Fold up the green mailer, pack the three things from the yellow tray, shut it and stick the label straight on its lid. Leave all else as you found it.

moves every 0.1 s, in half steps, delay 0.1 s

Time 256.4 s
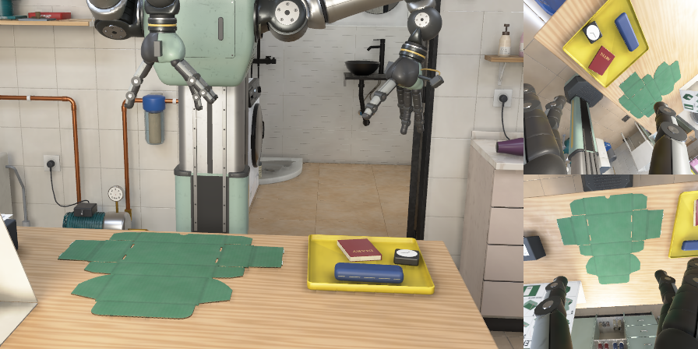C515 R452560621500600500600500494126t500424645i523603629m500574647r477603629e398471674 L575575648465593485435465433126t500576645i523397629m500426647r477397629e601493734

L456572488513468527500e516594480
L440572481516472525500e508594464
R498500504 L426570476519476526500e501592454
L413566472520480523500e496588446
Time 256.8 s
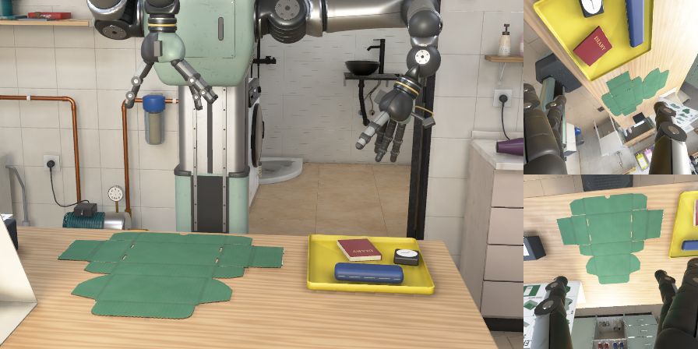C515 R452560621500600500600500494126t500424645i523603629m500574647r477603629e398471674 L564591644450585485461462416126t500576645i523397629m500426647r477397629e604513730

L405560470522484519500e485578436
L393550466522488517500e477566422
L390544468522490512500e472552418
L386540471521494508500e464542414
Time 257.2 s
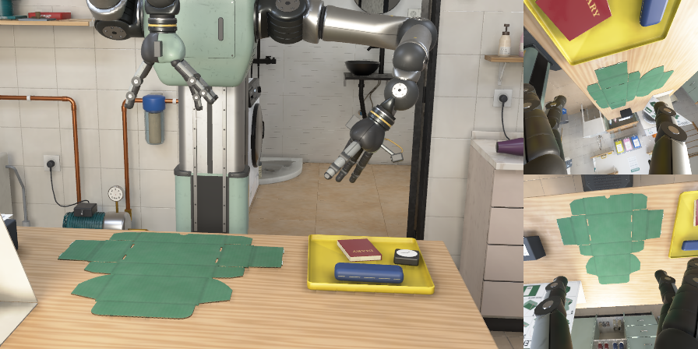C515 R452560621500600500600500494126t500424645i523603629m500574647r477603629e398471674 L543604637439579493476473407126t500576645i523397629m500426647r477397629e602529717

L391530470520496501500e458528408
L396522474520498494500e451518408
L401518475518500491500e445504407
L411514476516500488500e442490409
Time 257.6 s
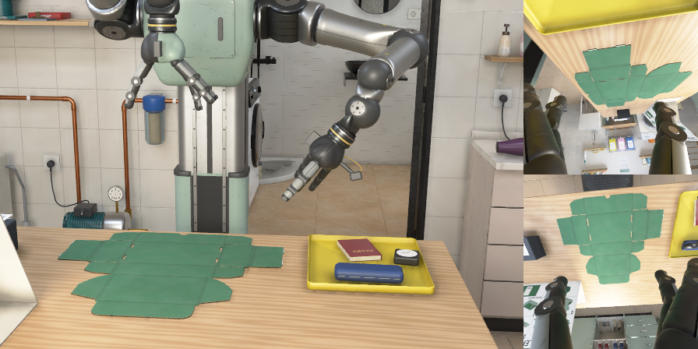C515 R452560621500600500600500494126t500424645i523603629m500574647r477603629e398471674 L519611630439579504479488403126t500576645i523397629m500426647r477397629e593536697

L423508476511498481500e441478415
L436502477509498477500e439466423
L449498476505498475500e436458427
L463496472502498473500e436454437
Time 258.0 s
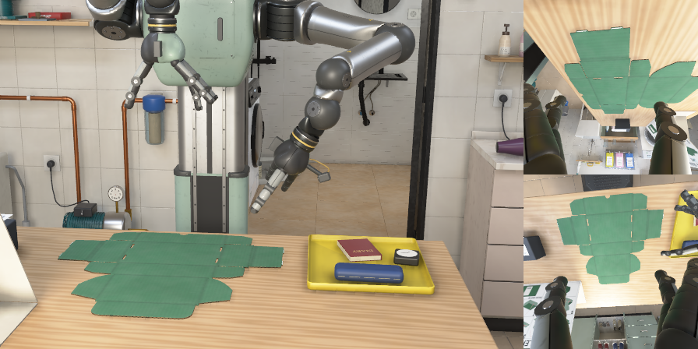C515 R452560621500600500600500494126t500424645i523603629m500574647r477603629e398471674 L504613624450586511479500402126t500576645i523397629m500426647r477397629e581531679

L474492471499496472500e438452444
L485488469497494473500e441446452
L493484467494494473500e440442458
L500480467494494473500e441448464
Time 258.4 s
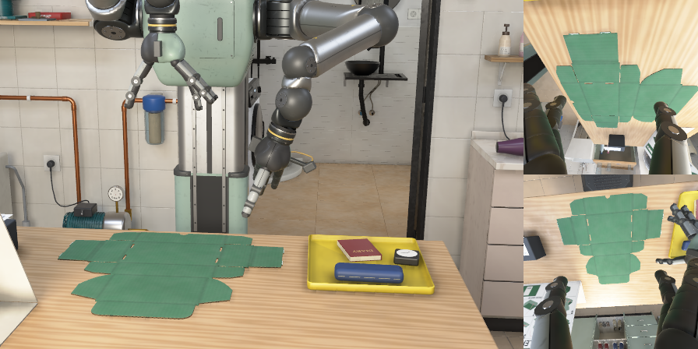C515 R452560621500600500600500494126t500424645i523603629m500574647r477603629e398471674 L500612617468594509483503402126t500576645i523397629m500426647r477397629e568520668

L505476466493492474500e447448472
L509476466489492476500e454454480
L513474468489492479500e460458485
L513474473490494480500e458462486
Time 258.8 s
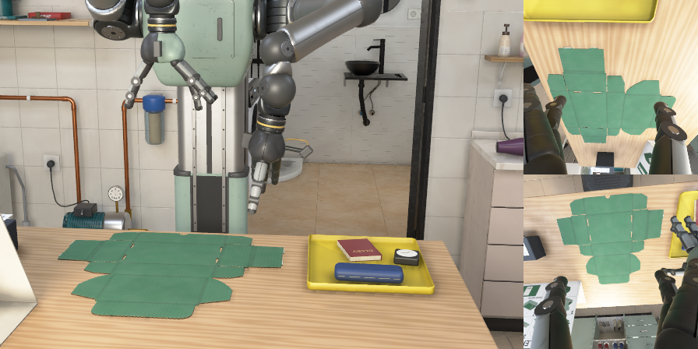C515 R451560621500600500600500494126t500424645i523603629m500574647r477603629e398471674 L502607609486599501489499401126t500576645i523397629m500426647r477397629e558509662

L511476476492494484500e462468489
L510476479492494488500e469474492
L508480483494496490500e475480495
L505486490496498493500e481488496
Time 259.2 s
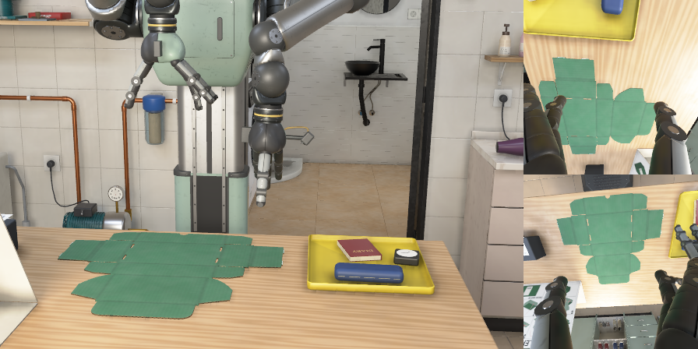C515 R452560621500600500600500494126t500424645i523603629m500574647r477603629e398471674 L506602603497600495493495400126t500576645i523397629m500426647r477397629e551501661

L502492496497498495500
hold
hold
hold
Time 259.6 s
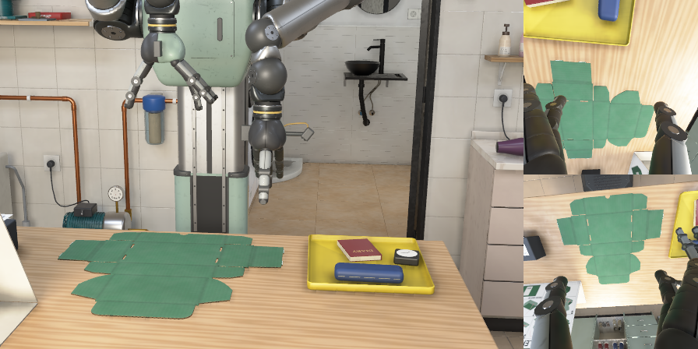C515 R452560621500600500600500494126t500424645i523603629m500574647r477603629e398471674 L506601602500600493494493400126t500576645i523397629m500426647r477397629e549499660

hold
L498498504
L497496507
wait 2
R498502504500502500500 L497498502
R498516515499508498500t500504500m500496500 L485506502t500496500m500504500
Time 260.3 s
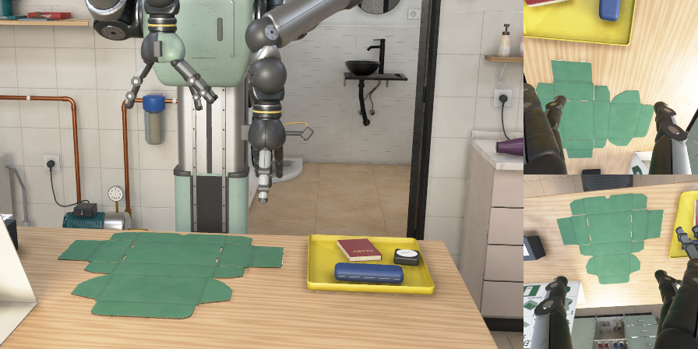C515 R452560621500600500600500494126t500424645i523603629m500574647r477603629e398471674 L506601602500600493494493400126t500576645i523397629m500426647r477397629e549499660

R497534525499516498500t500507500m500493500 L473514506t500493500m500508500
R496542531499520498500t500510500m500490500 L465516505t500490500m500510500
R496542531498520497500t500511500m500490500 L464516504t500489500m500510500
R496540531498520497500t500509500m500490500 L467516504t500491500m500510500
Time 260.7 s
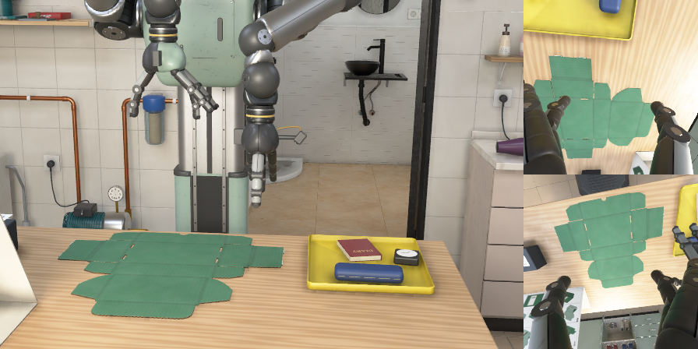C515 R451566625501600500599499484117t500431645i523603629m500566647r477603629e394475672 L502604602500600493494493400118t500569645i523397629m500434647r477397629e546501659

R497542533498520497500t500508500m500489500 L468516506t500492500m500511500
R499542532496520498500t500506499m500489499 L468516506t500494500m500511500
R499542532497520499500t500506499m500489499 L468516506t500494500m500511500
R498540530499520498500t500506499m500489498e489522490 L468516506t500494499m500511498
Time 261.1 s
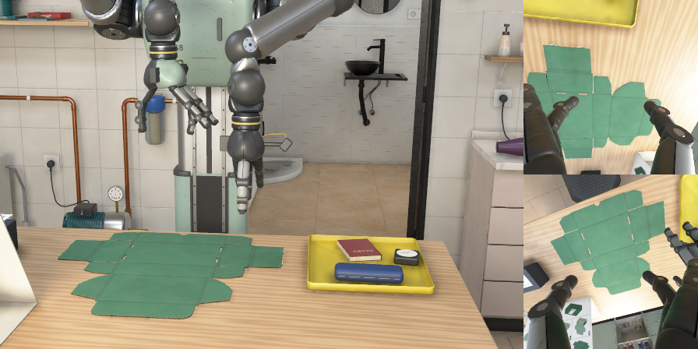C515 R451576631503600497595497469095t500441646i523603629m500554647r477603629e388480670 L495608603500600493494493400095t500559646i523397629m500446647r477397629e541503657

R498542530499520498500t500507500m500489495e487522491 L469516503t500493499m500511493
R499542532498518497500t500508500m500489490e489526490 L467516504t500492499m500511489
R497542533498520497500t500509500m500489487 L468518506t500491499m500511486
R496540531498520497500t500510496m500490489 L468516506t500491497m500510490
